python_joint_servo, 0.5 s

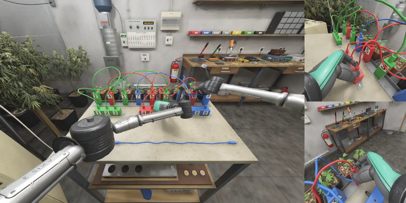R joints 102 49 -105 82 -140 50 -45, 732 -287 126, 63 36 -69, 50 -87 0, 3, tips 15 35 124, 16 61 127, 6 45 62, -10 43 55, -22 42 50. L joints 79 -7 -86 61 14 -102 158, 634 -53 64, 71 -9 -70, -18 -98 -6, 3, tips 16 -35 124, 15 -62 126, 6 -46 62, -10 -43 55, -22 -42 50. Torso joints 242. Base. Head 0 28. Camera 147 0 451, 81 0 -58, 0 -100 0
right.servo_j([1.778, 0.847, -1.832, 1.430, -2.450, 0.870, -0.781])
right.gripper.move(0.003)
right.move_thumb(0.015, 0.035, 0.124)
right.move_index(0.016, 0.061, 0.127)
right.move_middle(0.006, 0.045, 0.062)
right.move_ring(-0.010, 0.043, 0.055)
right.move_little(-0.022, 0.042, 0.050)
left.servo_j([1.380, -0.122, -1.500, 1.065, 0.252, -1.773, 2.750])
left.gripper.move(0.003)
left.move_thumb(0.016, -0.035, 0.124)
left.move_index(0.015, -0.062, 0.126)
left.move_middle(0.006, -0.046, 0.062)
left.move_ring(-0.010, -0.043, 0.055)
left.move_little(-0.022, -0.042, 0.050)
torso.move(0.242)
base.move(0.000, 0.000, 0.000)
head.move(-0.001, 0.492)

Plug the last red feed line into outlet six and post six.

right.servo_j([1.804, 0.899, -1.827, 1.495, -2.439, 0.894, -0.798])
right.gripper.move(0.013)
right.move_thumb(0.015, 0.028, 0.124)
right.move_index(0.015, 0.067, 0.126)
right.move_middle(0.006, 0.042, 0.068)
right.move_ring(-0.010, 0.042, 0.061)
right.move_little(-0.022, 0.041, 0.055)
left.servo_j([1.396, -0.079, -1.496, 1.180, 0.271, -1.847, 2.759])
left.gripper.move(0.012)
left.move_thumb(0.016, -0.028, 0.124)
left.move_index(0.015, -0.067, 0.125)
left.move_middle(0.006, -0.045, 0.068)
left.move_ring(-0.010, -0.041, 0.063)
left.move_little(-0.021, -0.040, 0.056)
